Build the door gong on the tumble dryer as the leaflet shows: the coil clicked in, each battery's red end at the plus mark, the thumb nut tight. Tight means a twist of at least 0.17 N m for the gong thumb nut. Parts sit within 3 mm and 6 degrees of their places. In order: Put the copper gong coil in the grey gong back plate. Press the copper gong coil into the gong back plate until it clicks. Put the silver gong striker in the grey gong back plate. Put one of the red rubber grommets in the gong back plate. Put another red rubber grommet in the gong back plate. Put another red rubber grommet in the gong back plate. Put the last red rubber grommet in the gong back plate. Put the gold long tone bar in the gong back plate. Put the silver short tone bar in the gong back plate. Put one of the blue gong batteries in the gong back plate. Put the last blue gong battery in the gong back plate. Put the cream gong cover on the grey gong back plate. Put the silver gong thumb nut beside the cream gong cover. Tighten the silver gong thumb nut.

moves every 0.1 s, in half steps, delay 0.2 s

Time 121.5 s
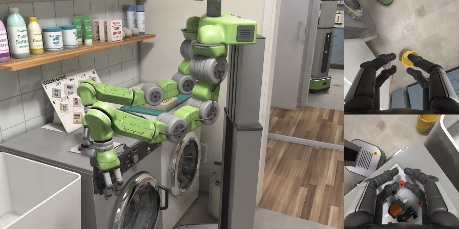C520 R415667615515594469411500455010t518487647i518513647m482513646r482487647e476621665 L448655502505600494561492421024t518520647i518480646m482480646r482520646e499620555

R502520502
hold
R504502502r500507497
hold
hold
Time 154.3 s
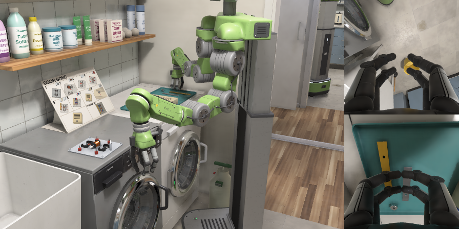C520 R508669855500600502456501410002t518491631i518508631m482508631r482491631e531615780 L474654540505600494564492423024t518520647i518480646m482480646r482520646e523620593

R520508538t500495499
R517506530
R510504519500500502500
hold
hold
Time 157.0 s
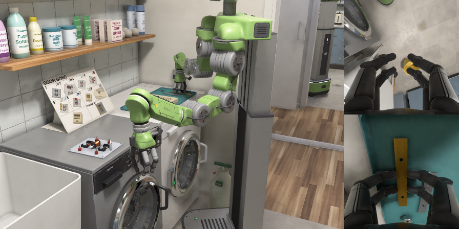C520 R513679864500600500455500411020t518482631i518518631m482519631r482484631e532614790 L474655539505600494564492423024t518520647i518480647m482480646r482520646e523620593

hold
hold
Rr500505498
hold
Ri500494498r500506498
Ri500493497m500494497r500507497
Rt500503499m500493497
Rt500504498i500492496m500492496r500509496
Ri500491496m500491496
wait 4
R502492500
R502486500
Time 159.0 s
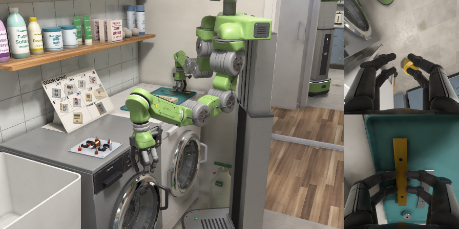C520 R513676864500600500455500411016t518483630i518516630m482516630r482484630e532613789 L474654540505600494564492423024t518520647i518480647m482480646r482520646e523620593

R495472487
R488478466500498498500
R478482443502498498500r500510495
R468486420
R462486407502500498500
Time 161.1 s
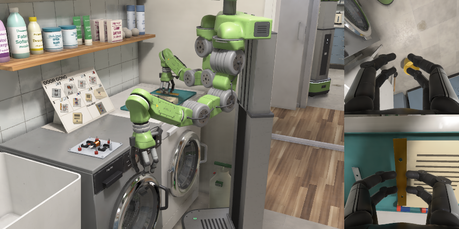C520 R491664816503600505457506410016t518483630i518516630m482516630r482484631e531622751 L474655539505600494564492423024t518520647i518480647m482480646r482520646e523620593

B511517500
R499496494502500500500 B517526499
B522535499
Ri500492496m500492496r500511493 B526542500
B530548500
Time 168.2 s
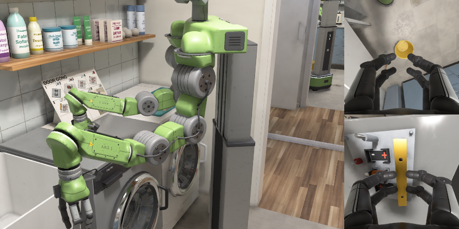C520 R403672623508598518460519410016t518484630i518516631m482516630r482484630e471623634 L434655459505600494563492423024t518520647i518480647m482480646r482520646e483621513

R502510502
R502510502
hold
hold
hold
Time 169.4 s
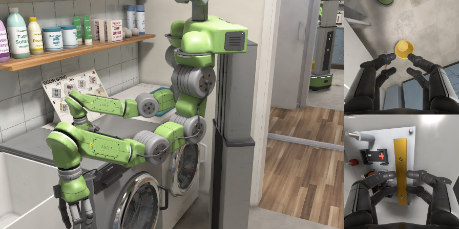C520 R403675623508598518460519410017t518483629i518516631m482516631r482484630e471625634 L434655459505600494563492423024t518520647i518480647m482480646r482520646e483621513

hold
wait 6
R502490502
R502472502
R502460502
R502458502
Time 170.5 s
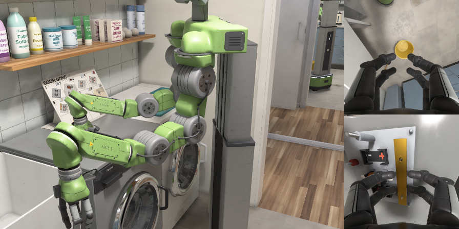C520 R403674623508598518460519410023t518481630i518520631m482520631r482481630e471624634 L434655459505600494563492423024t518520647i518480647m482480646r482520646e483621513

R504470502
R502484502e498486500
Re498492500
hold
hold
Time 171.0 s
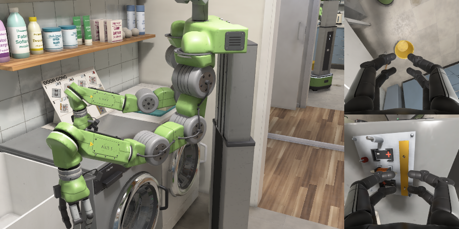C520 R403666623508598518460519410023t518481630i518520631m482520631r482481630e471619634 L434655459505600494563492423024t518520647i518480647m482480646r482520646e483621513

hold
B499498500
B494491500
B487481500
B480471501
B475463501
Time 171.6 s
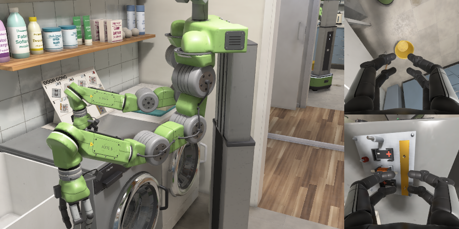C520 R403666624508598518460520410023t518481630i518520631m482520631r482481630e472618636 L434655460505600494563492423024t518520647i518480646m482480646r482520646e484620515

R507498509 B470455500
B467450500
B464447501
B463446501
B464446500
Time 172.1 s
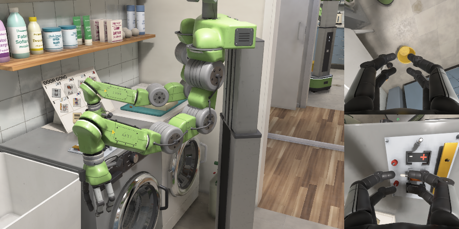C520 R416666647508598518460519410023t518481630i518520631m482520631r482481630e484619658 L447655483505600494563492423024t518520647i518480647m482480646r482520646e496620537

B465448500
B468452501
B472458501
B477466500
B483475500
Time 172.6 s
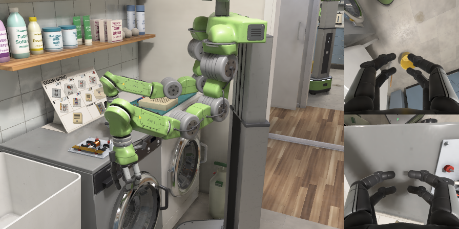C520 R432666676508598517461519410023t518481630i518520631m482520631r482481630e499619687 L463654513505600494563492423024t518520647i518480647m482480646r482520646e512620566

B489484500
hold
hold
hold
hold
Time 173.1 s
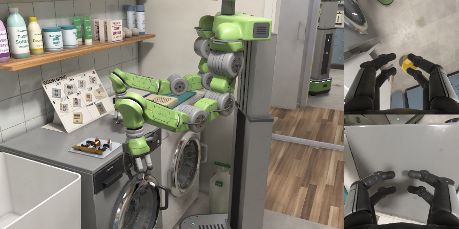C520 R438666690508598517461519410023t518481630i518520631m482520631r482481630e506619700 L470654526505600494563492423024t518520647i518480647m482480646r482520646e518621579

hold
hold
hold
hold
hold
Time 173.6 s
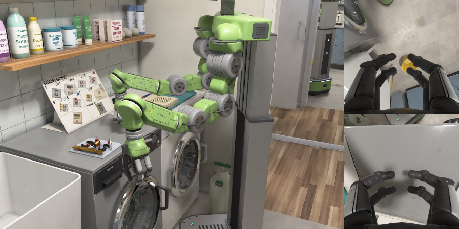C520 R438666689508598518461519410023t518481630i518520631m482520631r482481630e506619700 L470655525505600494563492423024t518520647i518480646m482480646r482520646e518620579

hold
R506498517t500497500i500502500m500502500r500497500
R514494536e516492516 Le498502500
R524492561498502502500
R530490580
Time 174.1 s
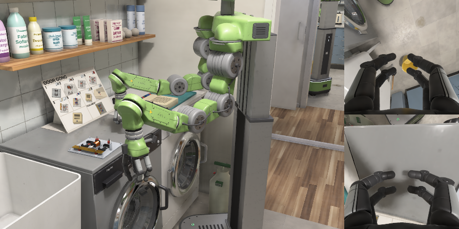C520 R438666690508598518461520410024t518480630i518520631m482520631r482480630e506619700 L470655525505600494563492423024t518520647i518480646m482480646r482520646e518620579

R534490594496502500500
R533488600
R535488602498502502500e533512530
R535488604e529516527
R537490605498502500500e523512525
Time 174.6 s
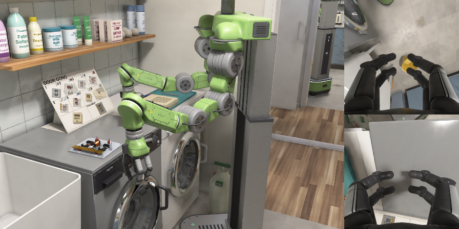C520 R446663710507599515459516410028t518478630i518522631m482522631r482478630e516618709 L470655525505600494563492423024t518520647i518480647m482480646r482520646e518621578

R537490605498502500500e520504524
R537494605e516510522 Le498498500
R537496605498500500500
R537498605498502500500
R535498604498502502500
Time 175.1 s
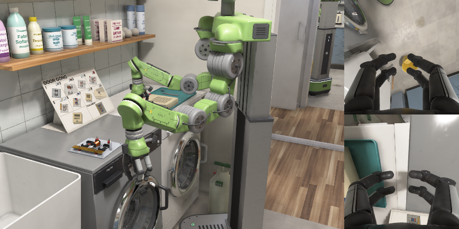C520 R455661738506599512458513410028t518478630i518522631m482522631r482478630e524621715 L470655525505600494563492423024t518520647i518480647m482480646r482520646e518620578

R537500605
R537500605500502502500
R535502604498502502500
R535502604
R537502605500502500500
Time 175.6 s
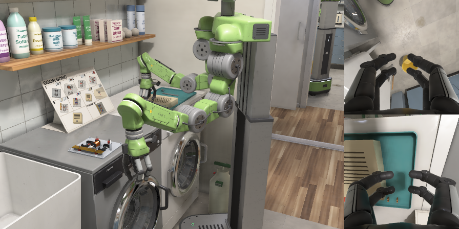C520 R464661765504600509456510411028t518478630i518522631m482522631r482478630e525622722 L470655525505600494563492423024t518520647i518480647m482480646r482520646e518620578

R537504603500502502500e489486545
R537504603498502502500
R537504603
R535508602500502502500
R535510604500502502500
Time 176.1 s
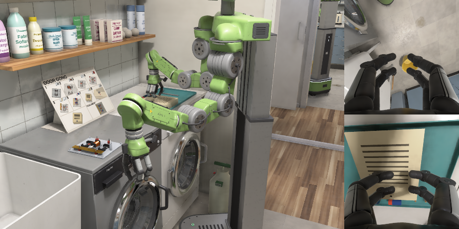C520 R473662790504600506455507411028t518478630i518522631m482522631r482478630e522619735 L470655525505600494563492423024t518520647i518480647m482480646r482520646e518620579

R535510602500502502500
R535510602500502502500
R535512602500502502500
R535514600500502504500
R534514596
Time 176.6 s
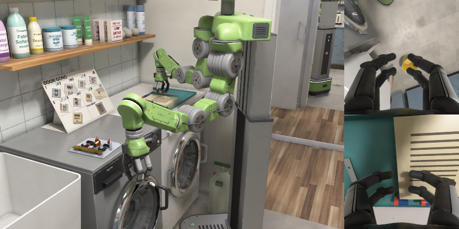C520 R483665820503600503453504412028t518478630i518522631m482522631r482478630e520616753 L470655525505600494563492423024t518520647i518480646m482480646r482520646e518620579

R531514590500500502500
R528512579
R525510569502502502500
R520508558502502502500
R515504548
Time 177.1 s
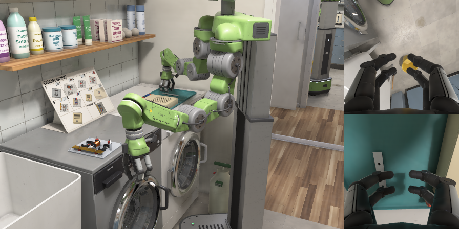C520 R491669845501600500453500412028t518478630i518522631m482522631r482478630e519609773 L470654525505600494563492423024t518520647i518480647m482480646r482520646e518620579

R510502535
R508502523502500502500
R505500511
R502498502
hold
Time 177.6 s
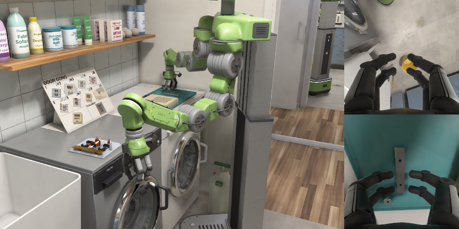C520 R495672857500600499452500412028t518478630i518522631m482522631r482478630e520601784 L470654525505600494563492423024t518520647i518480647m482480646r482520646e518620578

hold
hold
hold
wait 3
R503496494
hold
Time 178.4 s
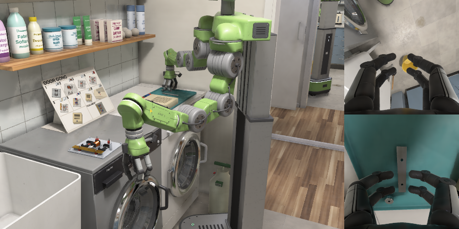C520 R495672857500600500452500412028t518478630i518522631m482522631r482478630e520601784 L470654525505600494563492423024t518520647i518480647m482480646r482520646e518620579

hold
hold
R504516496500502500500
R507532495
R507536495
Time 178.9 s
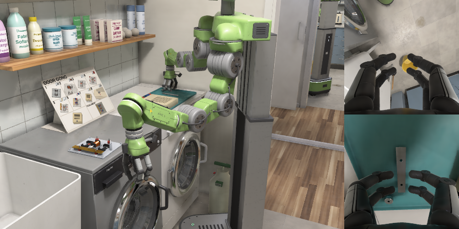C520 R495671857500600500452500412028t518478630i518522631m482522631r482478630e520601784 L470655525505600494563492423024t518520647i518480647m482480646r482520646e518620579

R504528496
R502516496
hold
hold
Rt500504500i500497500m500497500r500502500
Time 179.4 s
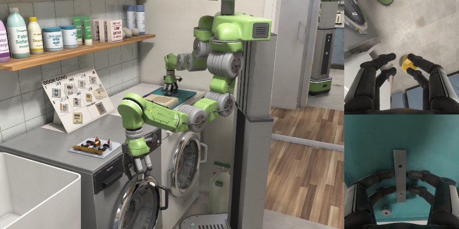C520 R496679856500600500451500413028t518478630i518522631m482522631r482478630e520604783 L470654525505600494563492423024t518520647i518480646m482480646r482520646e518620579

Rt500507500i500495500m500495500r500505500
Rt500506500i500495500m500495500
Rt500499500i500495500m500495500r500505500
Ri500495500m500495500r500505500
Ri500500499m500495500r500505500
Rt500501499i500497498m500498498r500502499
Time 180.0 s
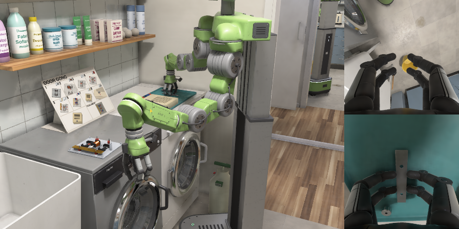C520 R496679856500600500451500413018t518483630i518517631m482517631r482482630e520605783 L470654525505600494563492423024t518520647i518480647m482480646r482520646e518620579

Rt500504499i500494497m500495497r500505497
hold
Rt500502499
Rt500502499i500495497m500495497r500506497
Ri500494497m500494497r500507497
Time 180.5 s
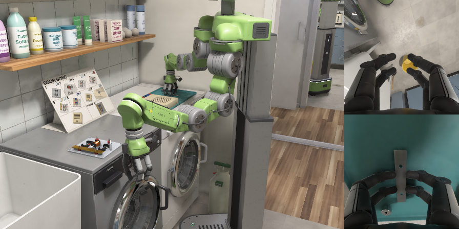C520 R496679856500600500451500413017t518483630i518515630m482515630r482483630e520605783 L470655525505600494563492423024t518520647i518480647m482480646r482520646e518620579

Rt500503498i500493496m500493496r500508496
Rt500504498i500492496m500492496r500509496
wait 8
R502492500
R502484500
R502478500500500500500
R502478498
R502478496
R500478496
R499474494
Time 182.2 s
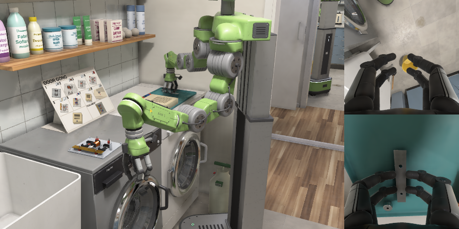C520 R496675856500600500451500413016t518483630i518515630m482515630r482483630e520604783 L470654525505600494563492423024t518520647i518480647m482480646r482520646e518620579

R498470486
R490474463
R478478439498500500500
R469480416
R462478401496498502500
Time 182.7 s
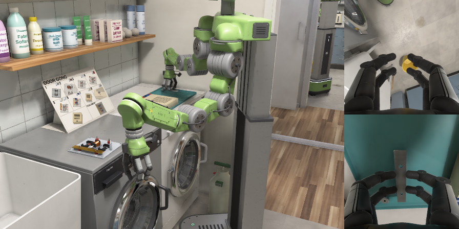C520 R494669851500600500451500413016t518483630i518515630m482515630r482483630e520605779 L470654525505600494563492423024t518520647i518480647m482480646r482520646e518620579

R461480395
R461482397496498502500
R463486397494498501500
R463486397e499506436 Le498502500
R461488397494498499500e499504438
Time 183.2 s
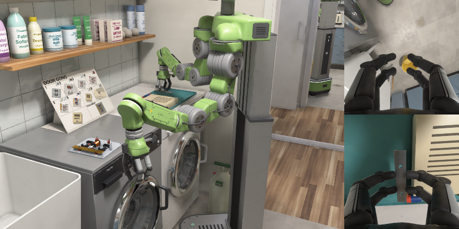C520 R485665828499600499452499412016t518483630i518515630m482515630r482483630e520615760 L470655525505600494563492423024t518520647i518480647m482480646r482520646e518620579

R459490397494498501500
R461496395
R461498395
R461498397494498501500
R461498397
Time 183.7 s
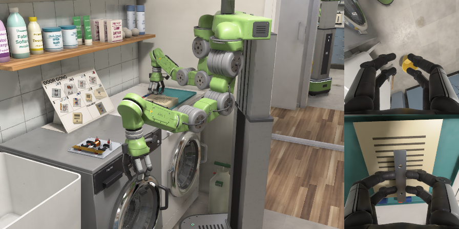C520 R473662797498600497453496412016t518482630i518515630m482515630r482483630e520618743 L470655525505600494563492423024t518520647i518480647m482480646r482520646e518620579

R461498397494498501500
R461500397
R459500397496498502500
R459500397496498502500
R461498397496498502500
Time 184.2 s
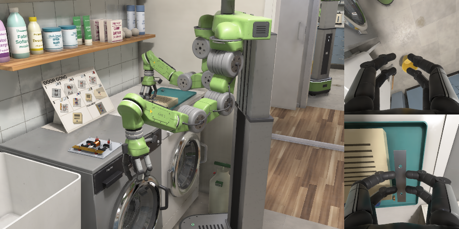C520 R462662770497600494455493411016t518482630i518515630m482515630r482483630e522621729 L470655525505600494563492423024t518520647i518480647m482480646r482520646e518620579

R463498397494500501500
R461500397494498501500
R461500399
R461498399496498502500
R461498399
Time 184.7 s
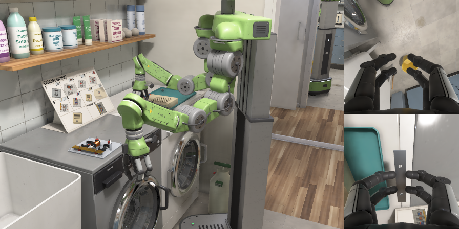C520 R451661742496600491456490411016t518482630i518515630m482515630r482483630e521624721 L470655525505600494563492423024t518520647i518480646m482480646r482520646e518620579

R461498399496498504500
R461498399
R461498399496498504500
R461498397t500505497
R461500397496500502500
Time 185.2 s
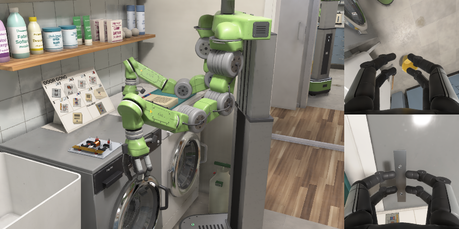C520 R440661715495599489457488410016t518482630i518515630m482515630r482483630e515628715 L470655525505600494563492423024t518520647i518480647m482480646r482520646e518620579

R461502399494500501500
R461506399496498504500
R461508399496498504500
R462508401496498504500
R462510403
